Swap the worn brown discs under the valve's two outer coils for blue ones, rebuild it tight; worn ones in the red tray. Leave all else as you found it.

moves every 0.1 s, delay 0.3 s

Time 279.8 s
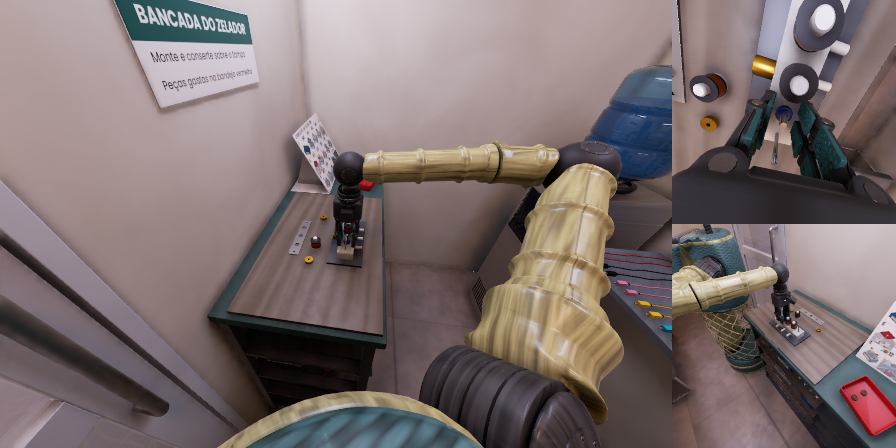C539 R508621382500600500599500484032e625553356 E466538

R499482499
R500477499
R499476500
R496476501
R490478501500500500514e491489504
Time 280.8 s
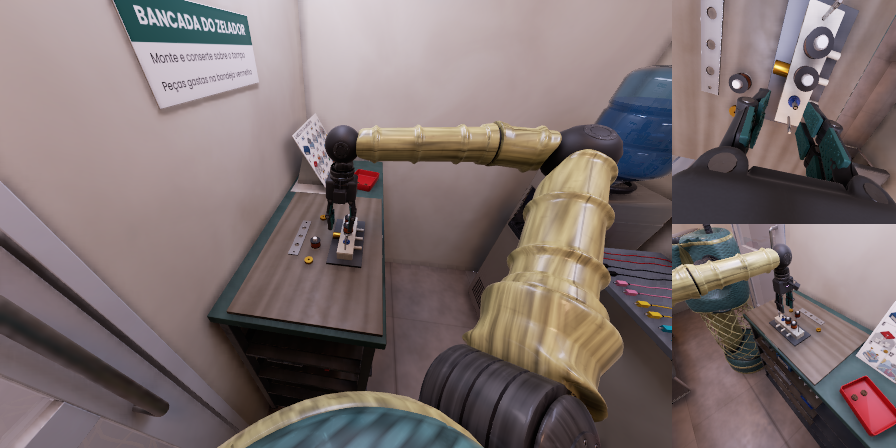C538 R501605383500600500599500484046e621545357 E466538

R478521504
R487515502
R492508501
hold
R499501499
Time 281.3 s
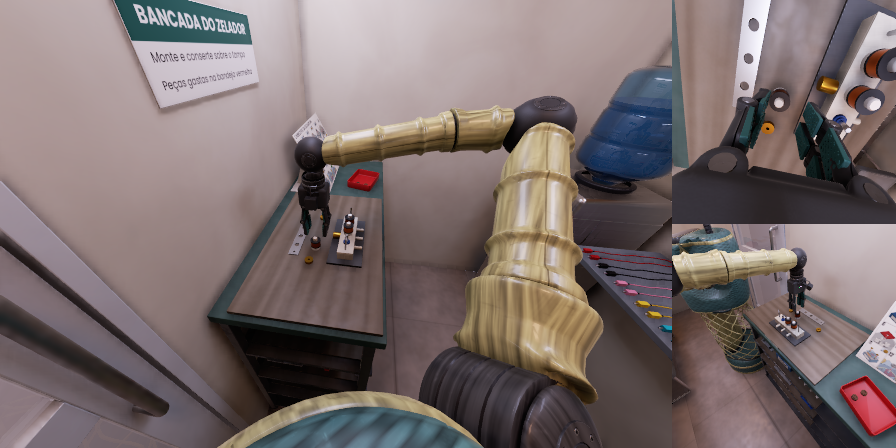C539 R483614386501600500599499484046e601535367 E466538

hold
R501500500
R501501500500500500480
R500507500
R500513499
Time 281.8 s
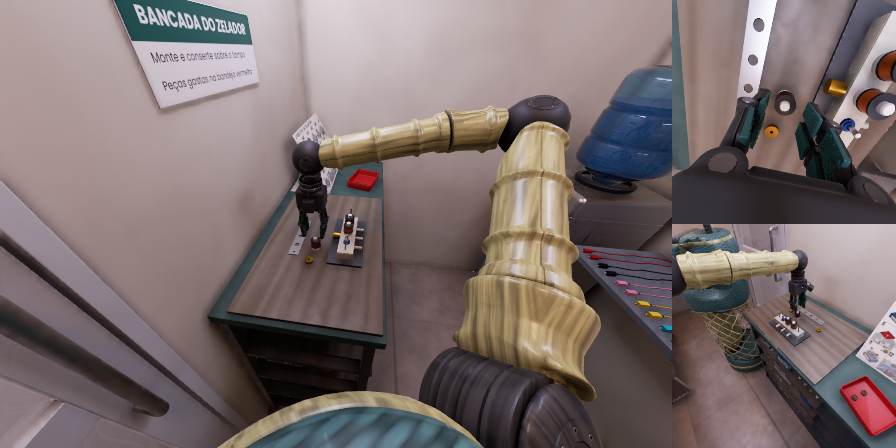C539 R482615386500600500599500484046e599535368 E466538

R500515499
R500513499
R500509500
R500505500e501505502
hold
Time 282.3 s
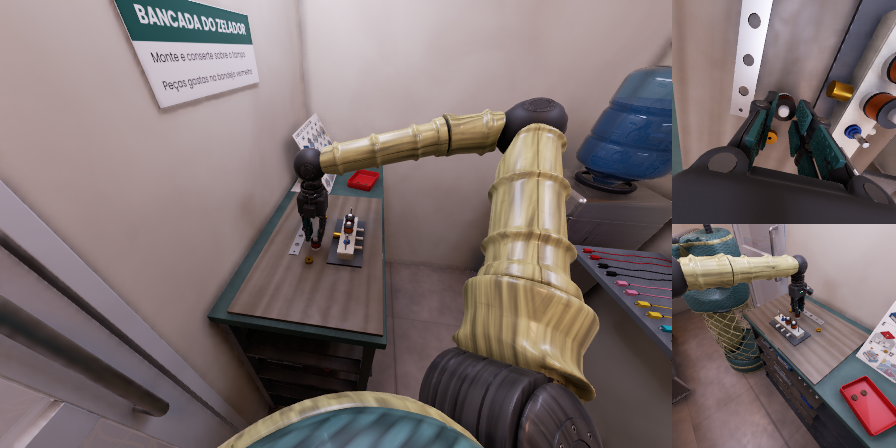C539 R483621386500600500599500484026e599536369 E466538

hold
hold
R499501499500500500490
R499501499500500500474
hold
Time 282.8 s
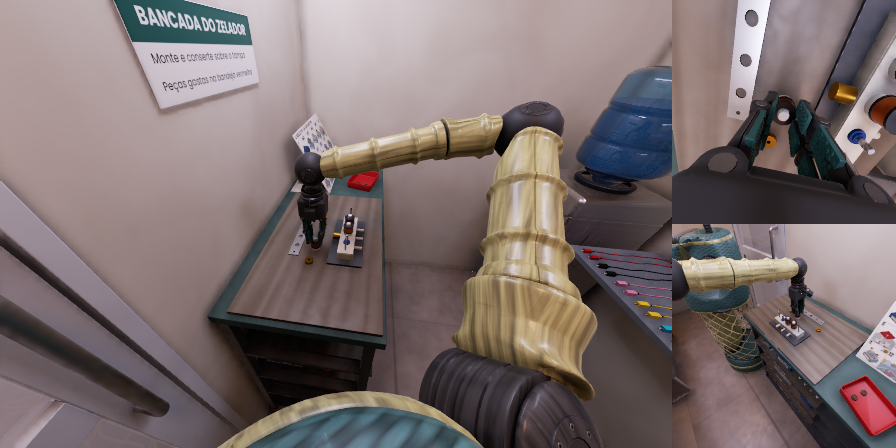C539 R483623386500600500599500484026e599537369 E466538

R500501500
hold
hold
R500497500
R500493500
R500486500
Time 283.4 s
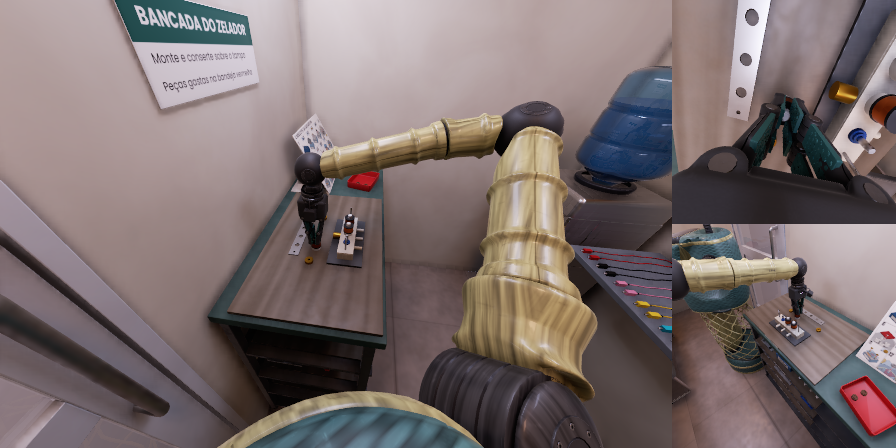C538 R483623386500600500599500484009e599537369 E466538

R502480499
R506475500
R512471502e515500491
R517465504e520502489
R522463505e522502487
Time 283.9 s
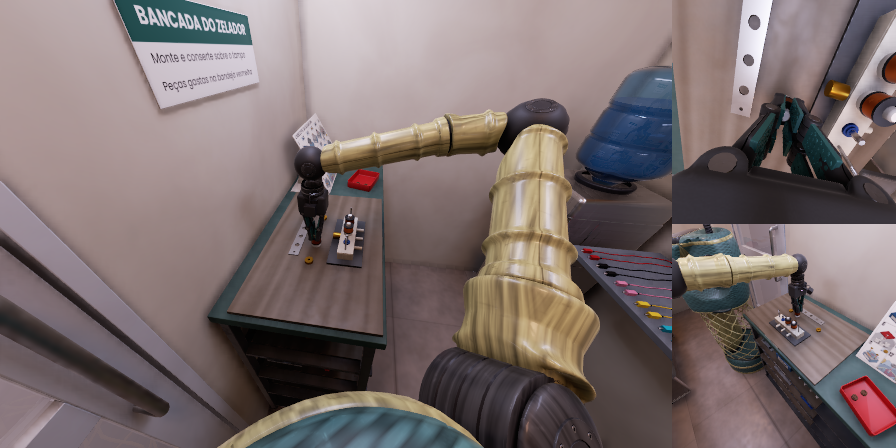C539 R483618386500600500599500484009e600536368 E466538

R529467507e528506485
R536478507e532516485
R535490507
R528499507
R517501504
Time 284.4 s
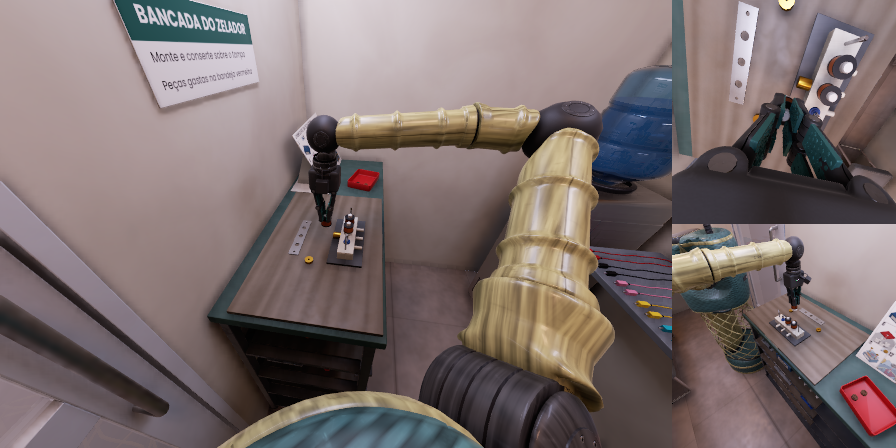C538 R494600388500600500599500484009e612537361 E466538

R508500501
hold
R500500500
hold
hold
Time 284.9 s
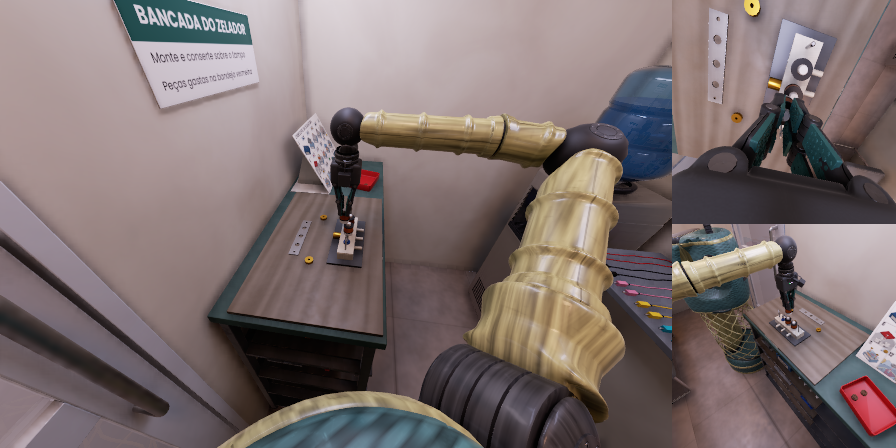C539 R507598391500600500599500484009e622545356 E466538

hold
R501500490
R503500481
R503500478
R502501483
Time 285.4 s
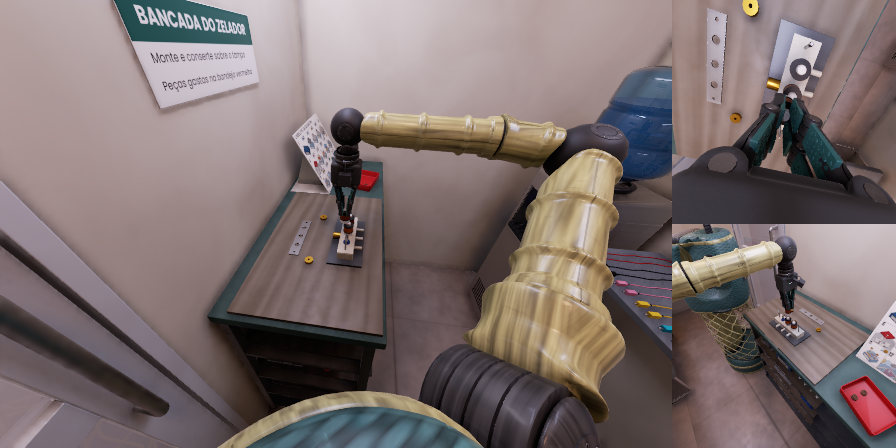C539 R507598391500600500599500484009e622545356 E466538

R501503489
R501504493
R500510497
R500516499
R499517500
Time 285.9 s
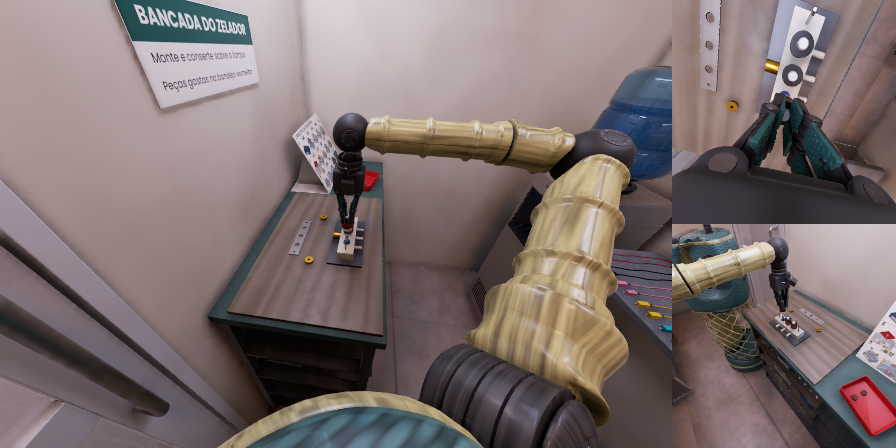C539 R508599382500600500599500484009e625547354 E466538

R500514499
R500511499
R499508499
hold
hold
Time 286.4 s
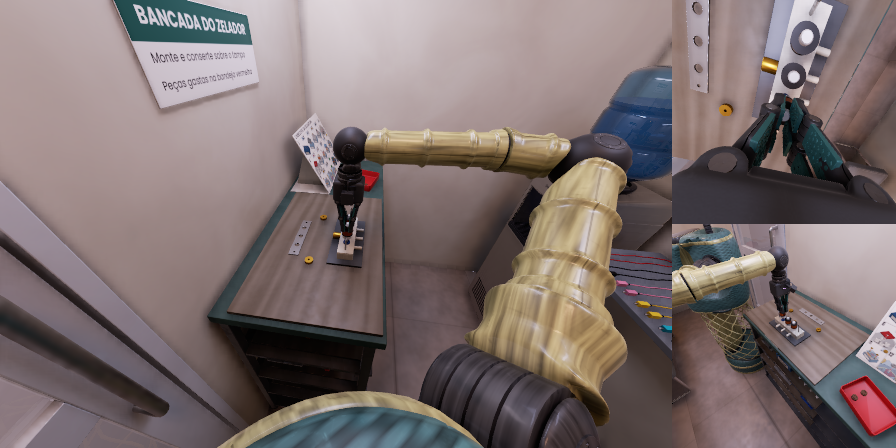C539 R508607382500600500599500484009e626549355 E466538

hold
hold
R500504499
R500509499
R500510500e502506501
R500508500e502507501
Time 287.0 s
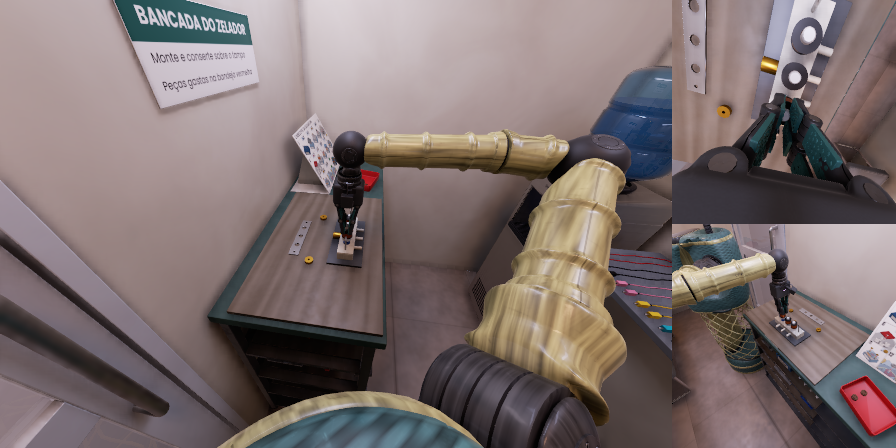C539 R508608382500600500599500484009e626549355 E466538

hold
R499501499
hold
hold
R500500500500500500510
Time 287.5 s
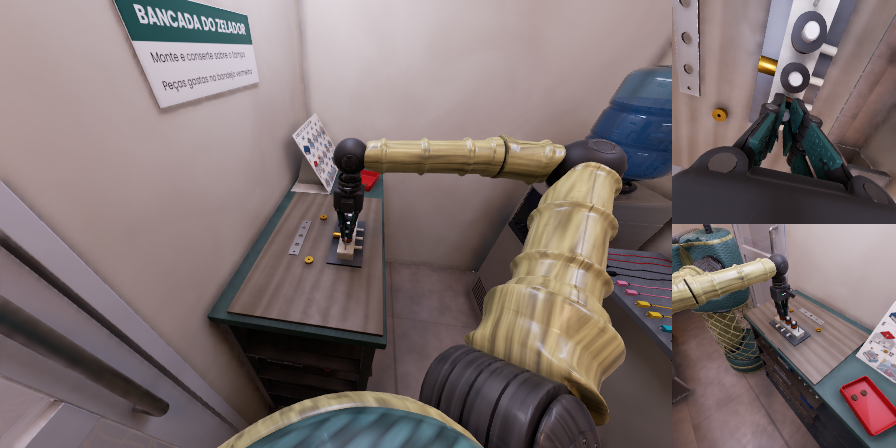C539 R508612382500600500599500484009e626551355 E466538

R500499500500500500519
hold
hold
hold
R499497499
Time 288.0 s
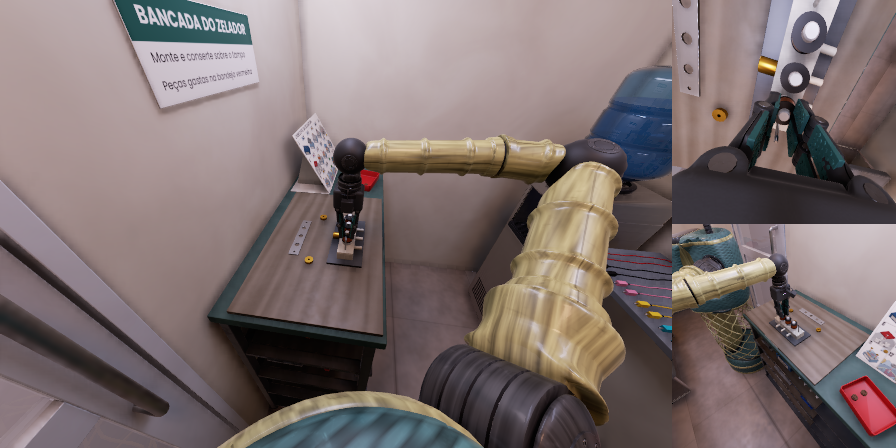C538 R508612382500600500599500484029e626551355 E466538

R499490500
R496482501500500500528
R487482505
R477487509
R464495515
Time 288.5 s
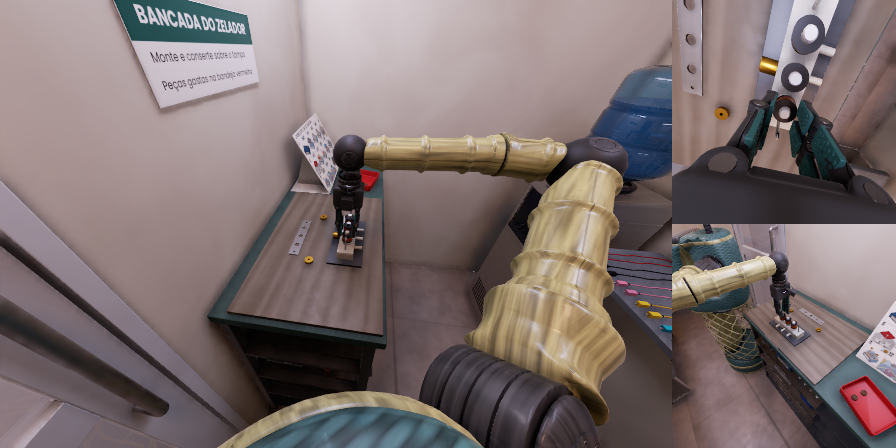C539 R508609382500600500599500484029e626551355 E466538

R457504519e457474521
R455514520e454481523
R457523519e455487522
R459529518e455491521
R461530517e458496519
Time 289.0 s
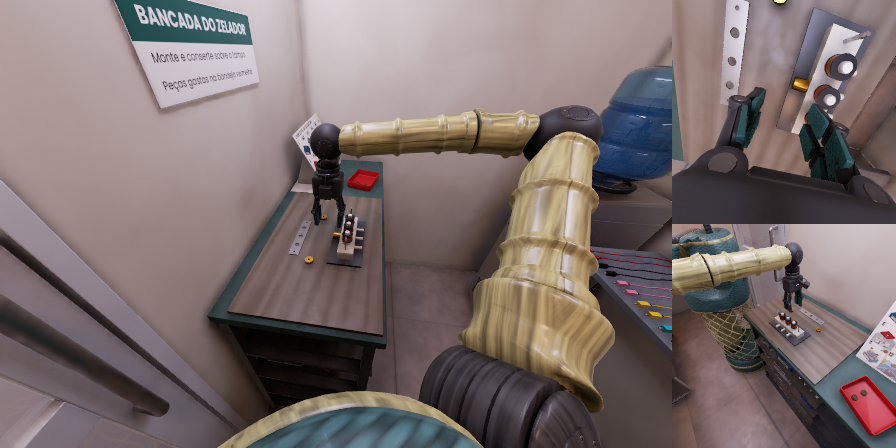C538 R492607389501600500599499484057e611538362 E466538

R467526514e464500516
R473521511e470501512
R483513507e483501507
R491506503e492502504
R497501502
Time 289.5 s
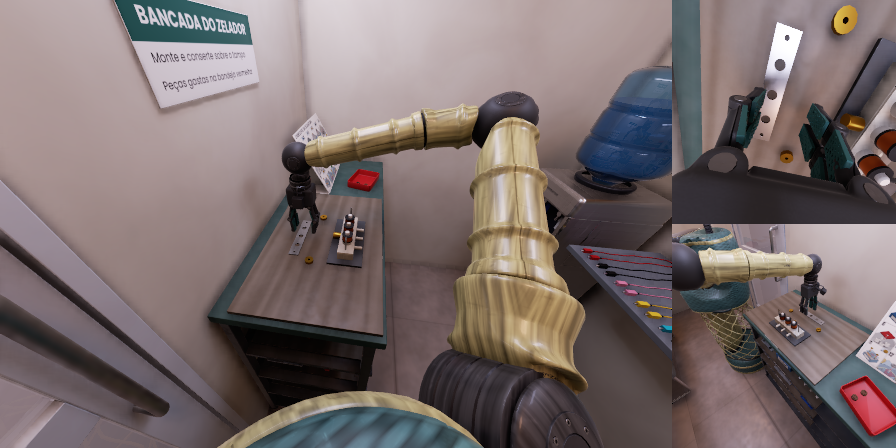C539 R472621398501600499599499484057e588534373 E466538

R499500500
R501500500
hold
hold
hold
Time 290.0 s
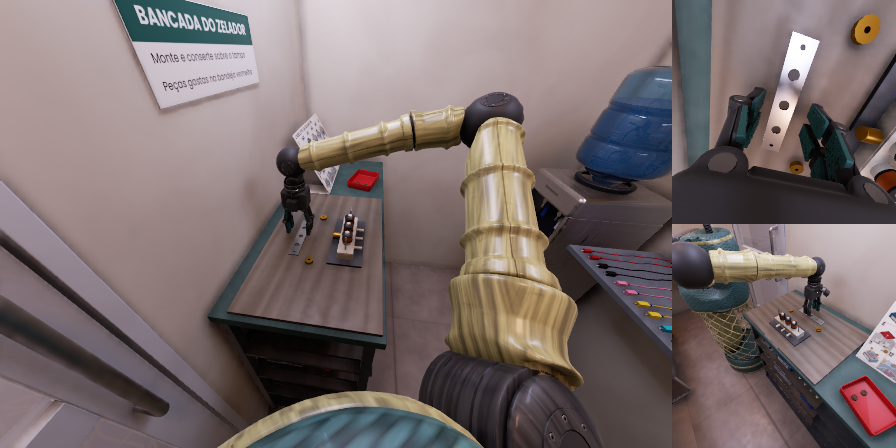C539 R468624400500600500599500484057e582534376 E466538

R499507499500501500490
R499514500
R499516500
R499513500
R500509500
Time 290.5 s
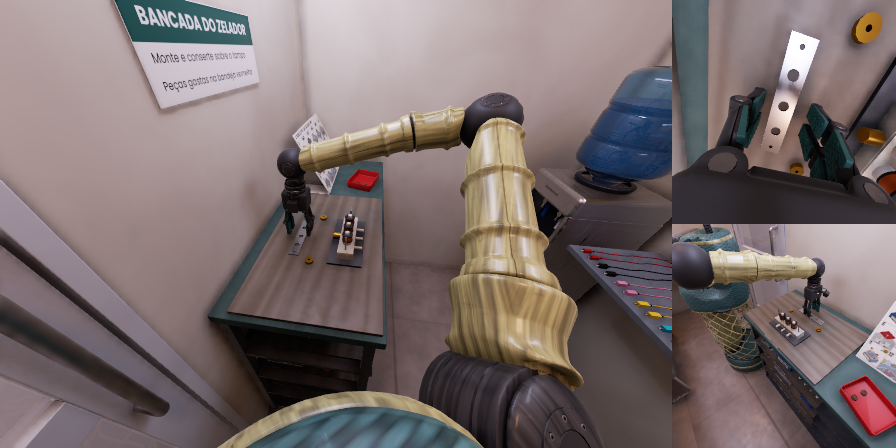C538 R468626400500600500599500483049e582534376 E466538

R500505500
hold
hold
R499500499500500500482
hold
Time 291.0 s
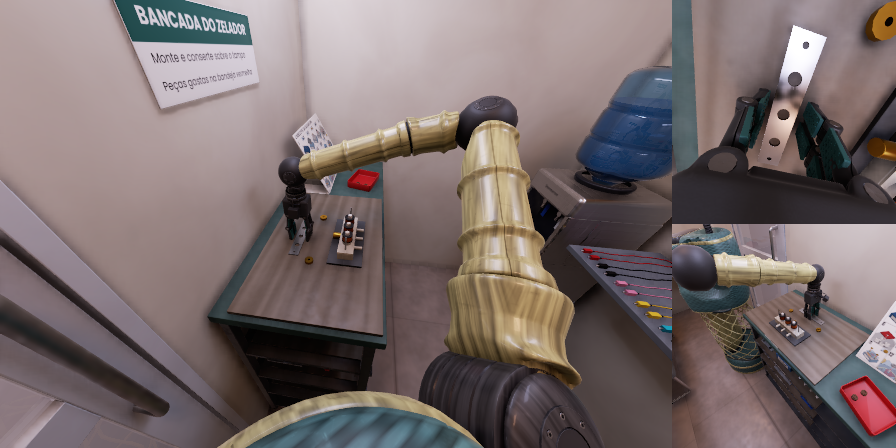C539 R468631400500600500599500483047e581536377 E466538

hold
hold
hold
R500499500500500500494
hold
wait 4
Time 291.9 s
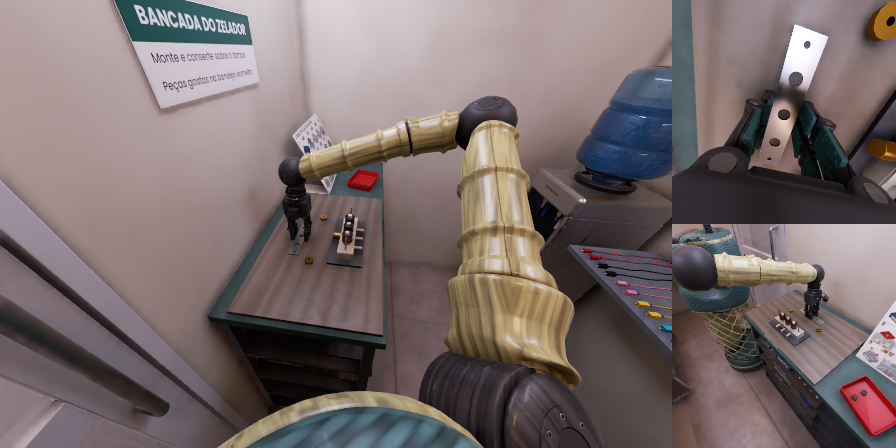C539 R468631400500600500599500483034e580536377 E466538

hold
R499499499
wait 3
R500495499e502502500
R500491499
R502486499
R505481499
R513478497
R523477496e527499489
R532474494e536503486
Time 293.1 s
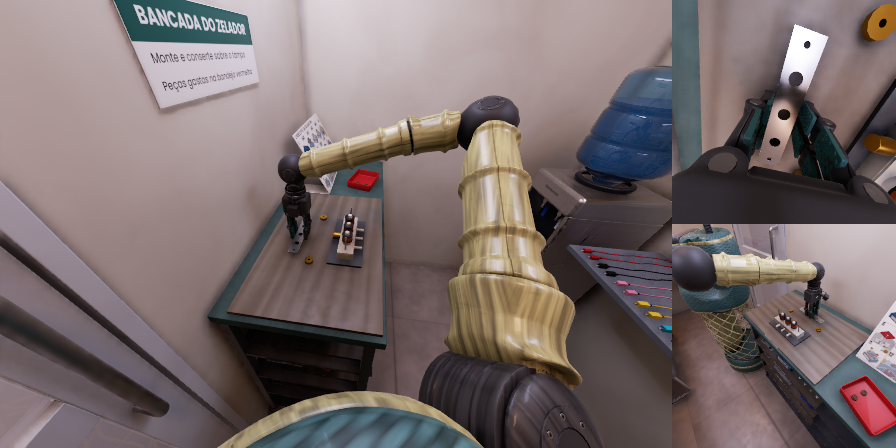C539 R468628400500600500599500483034e582536376 E466538

R537471493e541505483
R537469493e540505482
R536470493e538507482
R534478494
R529488495
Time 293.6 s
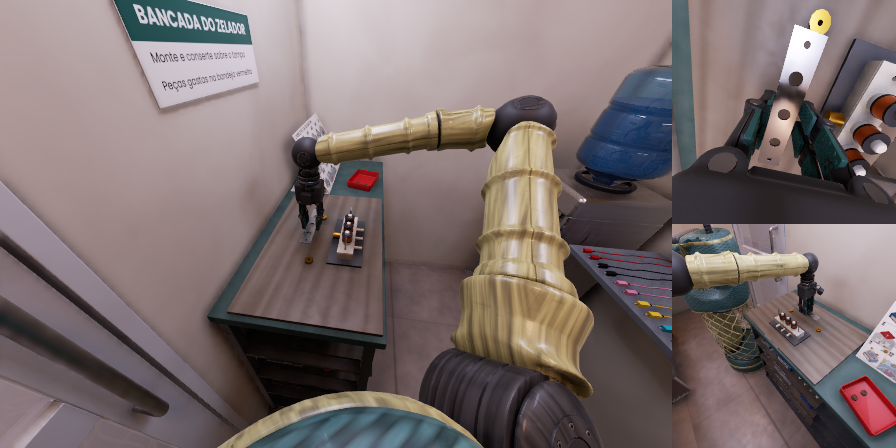C539 R481615398499600500599501483034e597535369 E466538

R520496496
R510499498
R503499499
hold
hold
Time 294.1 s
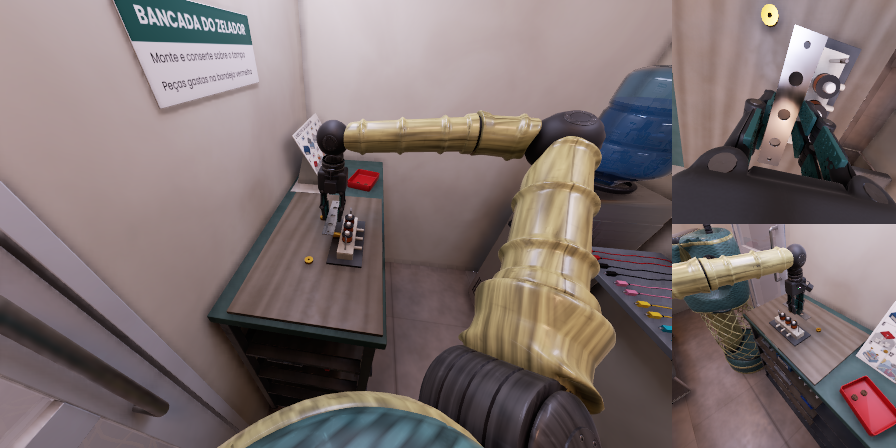C539 R498606395500600500599500483034e613540361 E466538

hold
R509500498
R519500496
R524499495500499500500
R521500496500499500500
R513501497
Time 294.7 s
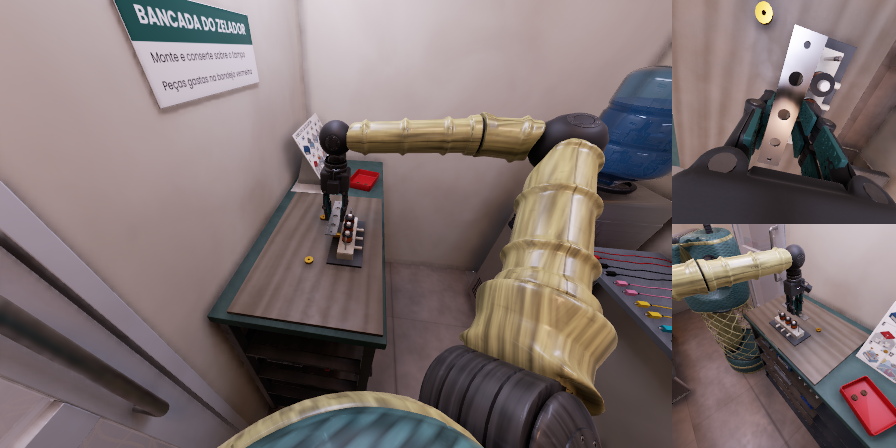C539 R500606395500600500599500483034e616542360 E466538

R507502498
R504504499
R501506499
R500507499
R500506499
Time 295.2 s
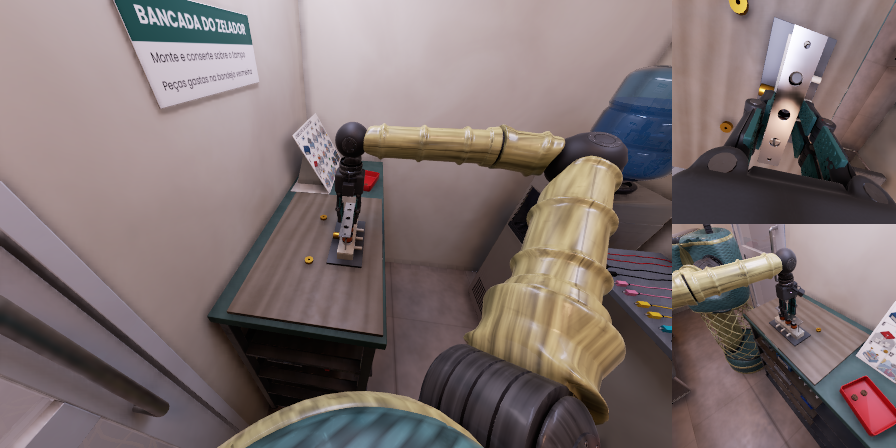C539 R510606393500600500599500484034e624548356 E466538

R500504499
hold
R499499500
hold
hold
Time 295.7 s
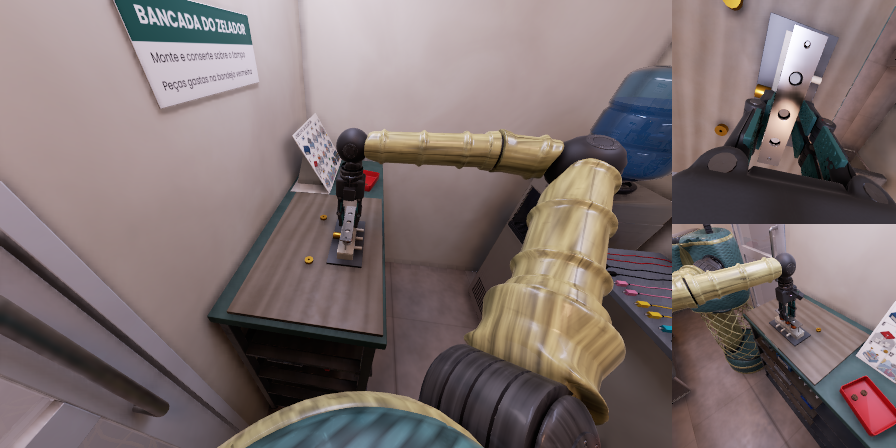C539 R510610393500600500599500484034e625550356 E466538

hold
R500502499
R500505499
R500506499
R499504500
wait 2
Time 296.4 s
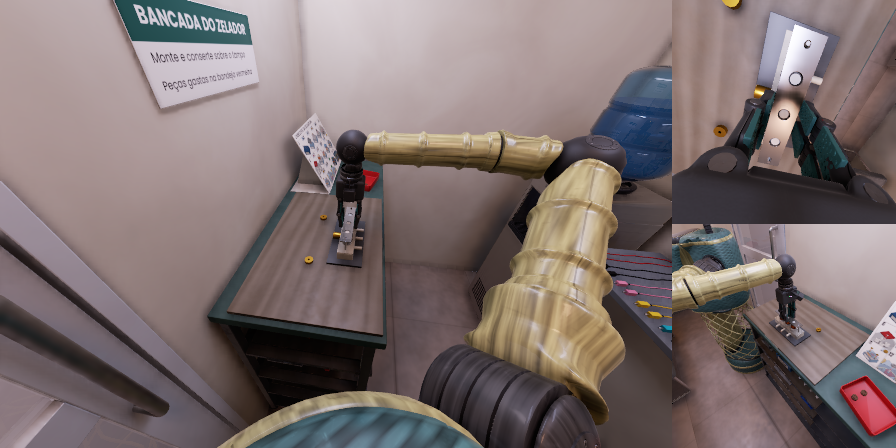C539 R510611393500600500599500484034e625550356 E466538

hold
R500501499500500500512
hold
hold
hold
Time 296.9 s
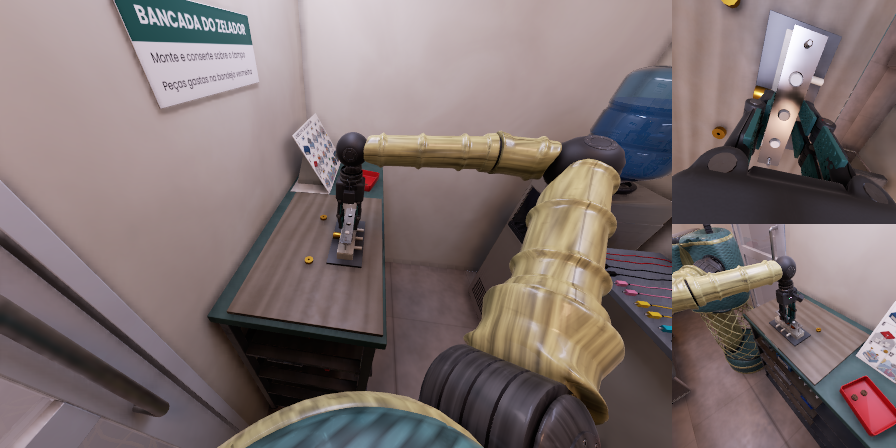C539 R510612393500600500599500484034e625550356 E466538

R499494500e500503501
R499485499e500500500
R496481496500491500500
R489483491501477500500
R482489487501465500503
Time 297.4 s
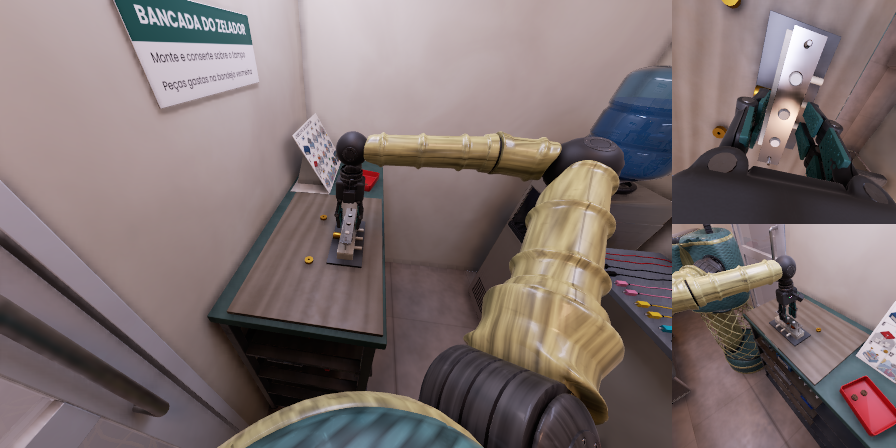C539 R510611393500600500599500484046e625551356 E466538

R478494484500455500500
R477498483500450500500e483491510
R477499482500448500500e482493511
R477501482500448500500e482492510
R477502483500448500500e482492510
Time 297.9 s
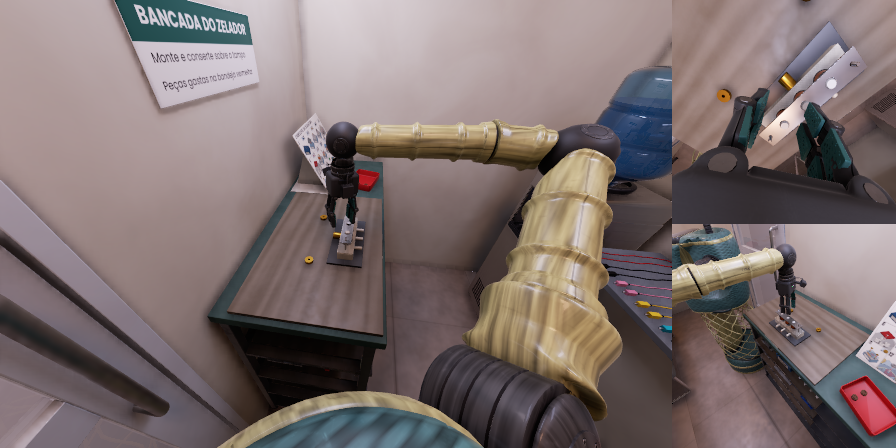C539 R502605387500600500592500540049e620545358 E466538

R479506484500449500500e484496510
R481511485500449501500e484500510
R483515486500448501500e486500509
R484518488500449501500e485503510
R484520488501448500500e485505511
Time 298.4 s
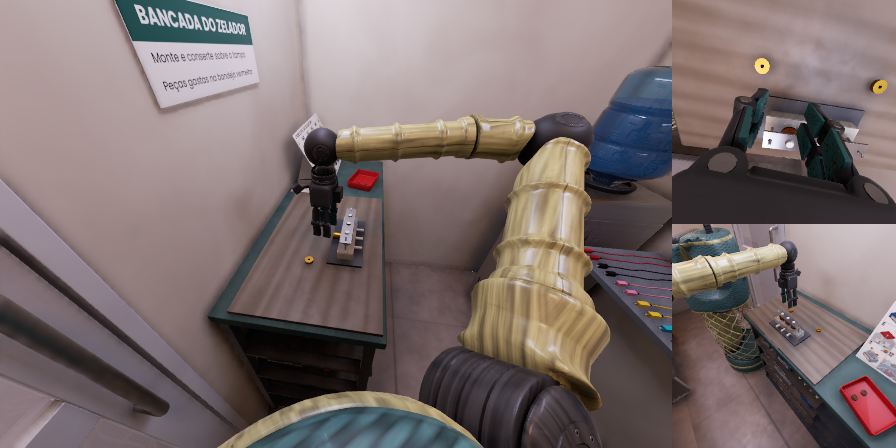C538 R491607378501600500519500598049e611541364 E466538

R485521488501449500500e486504510
R486519489500452500500e486505510
R488517491500458501500
R491513493500469501500
R494508495500483500500
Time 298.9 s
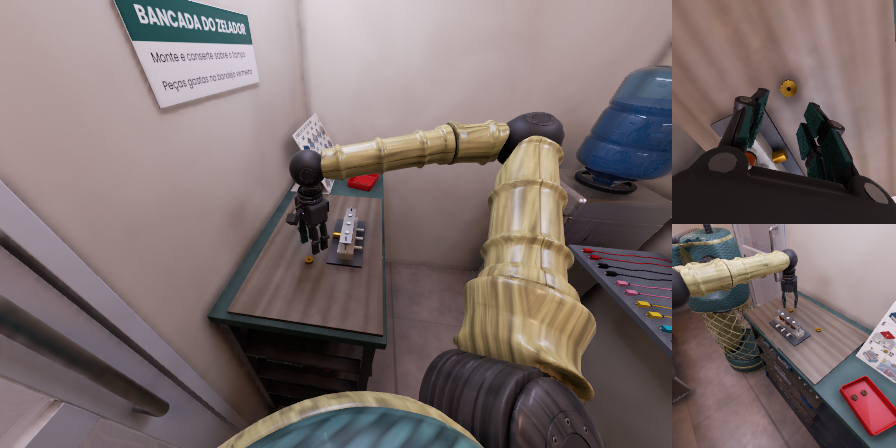C539 R482617372501600500431500572049e602542369 E466538

R496504496500493500500
hold
hold
hold
R499507500500500500491
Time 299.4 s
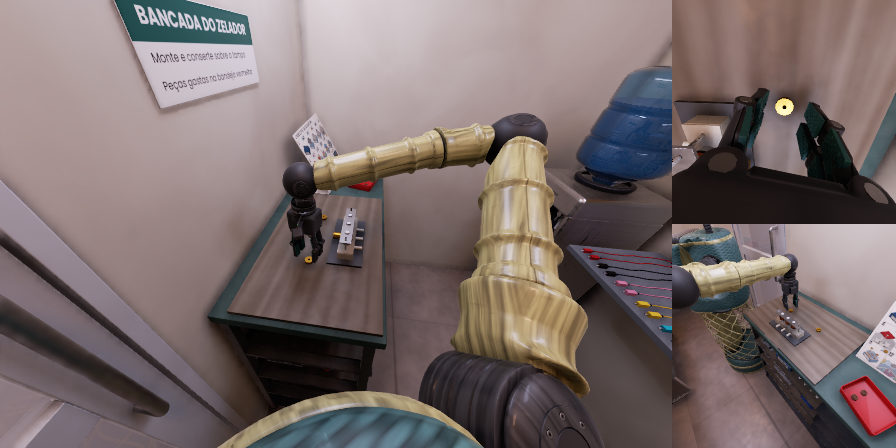C539 R478623369500600500408500540049e597543373 E466538

R499513500
R499514500
R500512500
R500509499
R499505499e500505502
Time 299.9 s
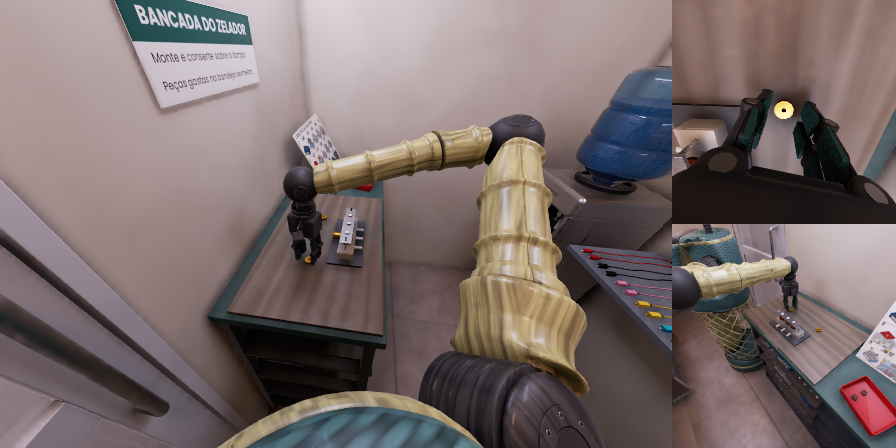C539 R478626369500600500408500540040e596544373 E466538

R499502500
hold
hold
R500500499500500500472
hold
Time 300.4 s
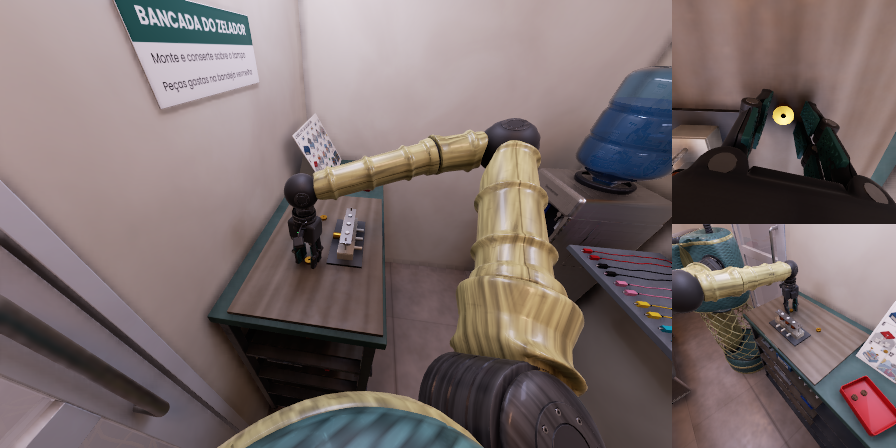C539 R478630369500600500408500540040e596546374 E466538

hold
hold
hold
hold
R500495500
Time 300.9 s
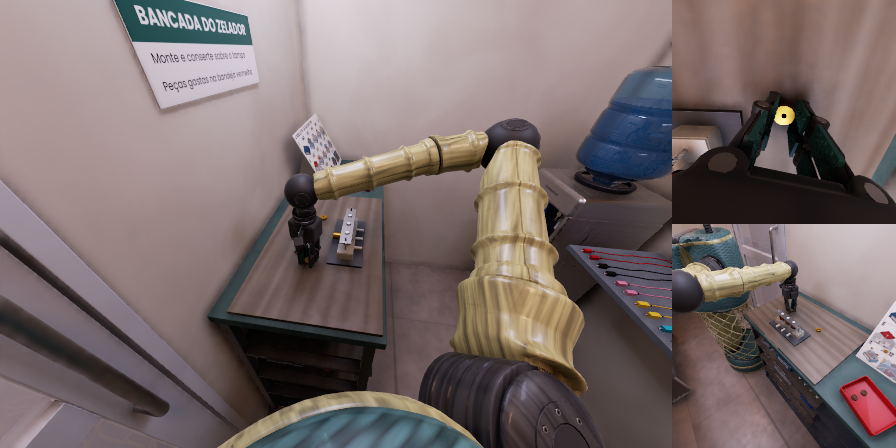C539 R478630369500600500408500540022e596546374 E466538

R500490500500499500500
R501484499500495500500
R504479500500489500500
R509474501500476500500
R515470502500463500500e520502490
R518468502500455500500e522507490
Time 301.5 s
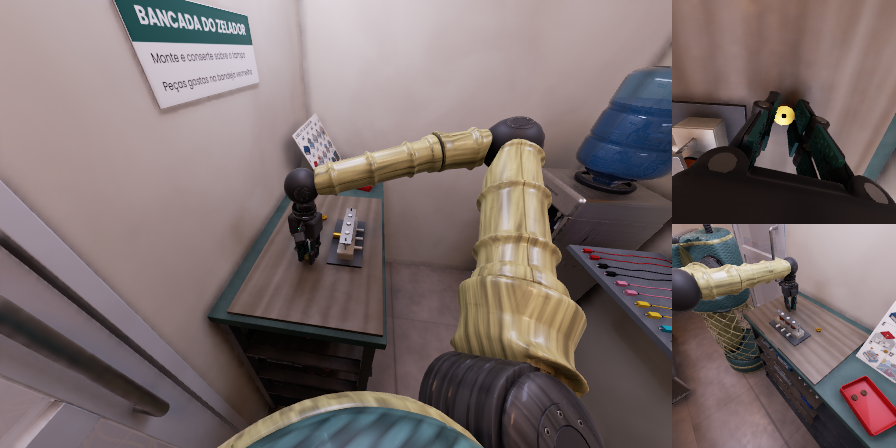C539 R479625369500600500406500535022e597545373 E466538

R520468502500453500500e522507489
R522472503501452500500e523507488
R525477504501451499500e525511488
R529485504501452499500
R533491505500454499500
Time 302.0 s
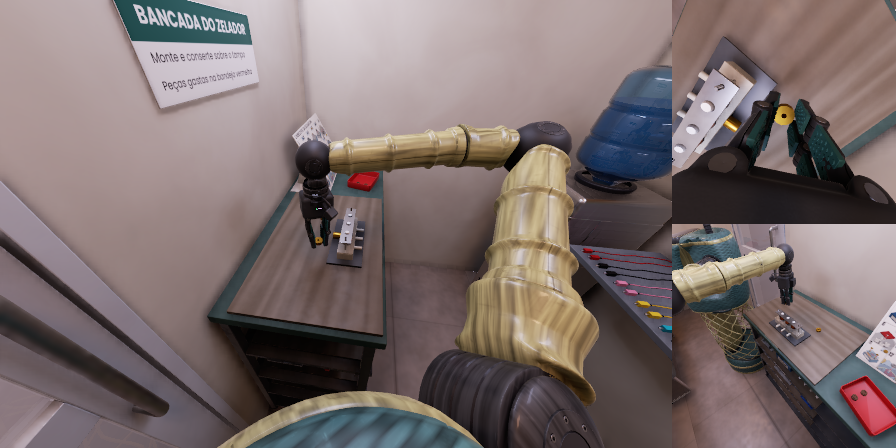C539 R488609371499600500407499464022e607546368 E466538

R532496505500458500500
R526501503500466500500
R516504502500478499500
R507503501500490499500
hold
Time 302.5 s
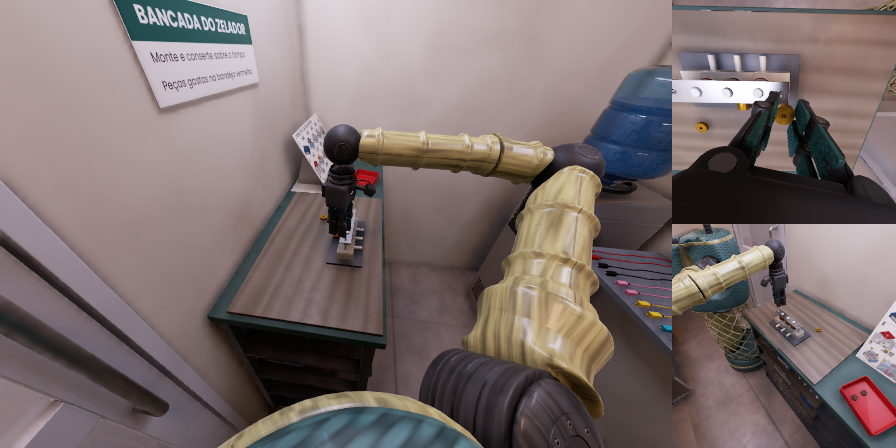C538 R504603373499600500464500407022e622555360 E466538

hold
R499504499
R499508499
R499508499
R500507499
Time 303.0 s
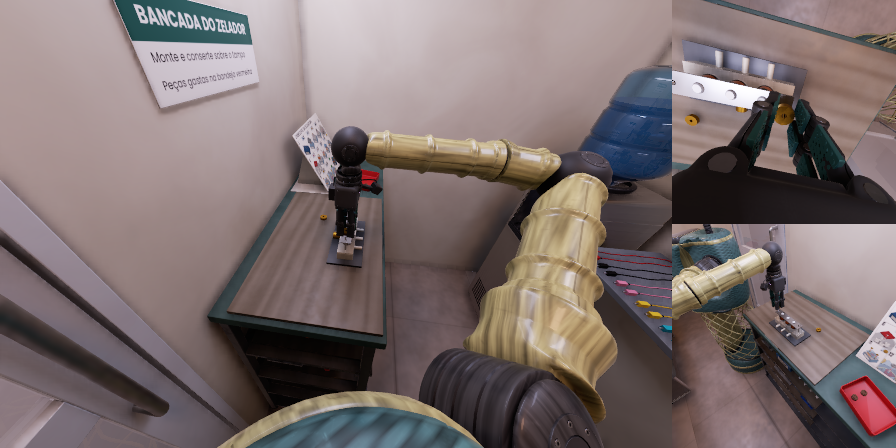C538 R507604373500600500477500403022e626558357 E466538

R500506499
R500505500
R500503500
hold
hold
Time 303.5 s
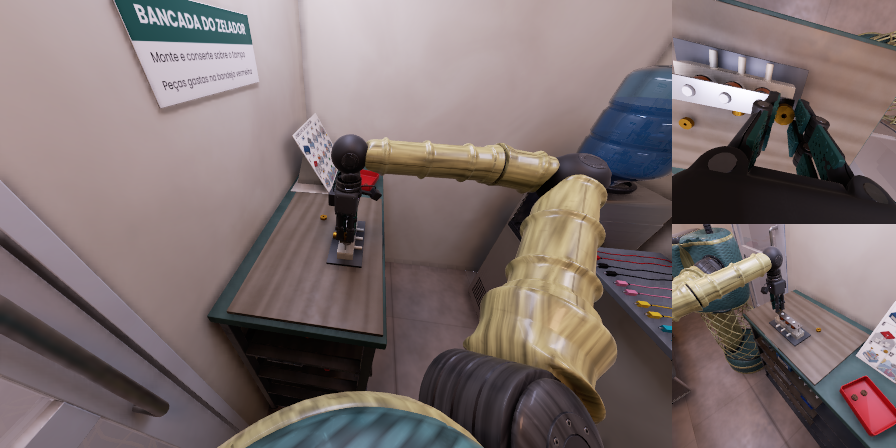C539 R507608373500600500477500403022e626559357 E466538

R500501499500514500500
R500501499500529500500
R499501499500541500500e499501501
R499501499500548500500
R500501499499550500500
R500501499499552500500
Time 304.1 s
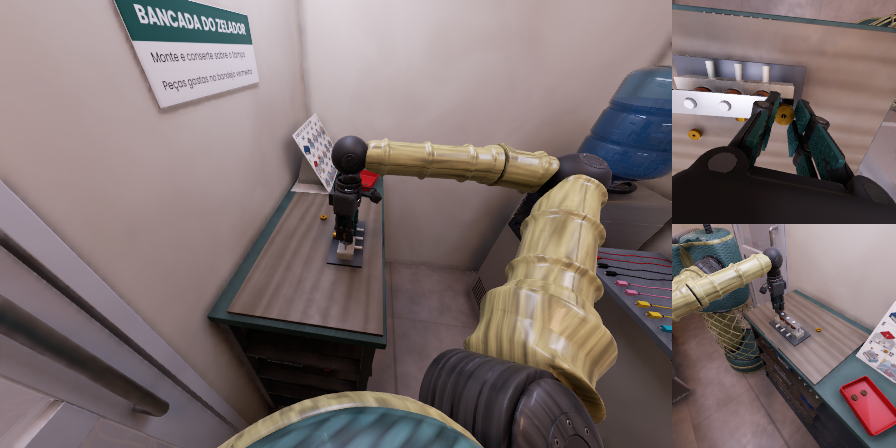C539 R507609373500600500458500409022e626559357 E466538

R500501499499551500500
R500501499499552500500e499500500
R499501499499552500500
R499501499499551500500
R499501499499551500500
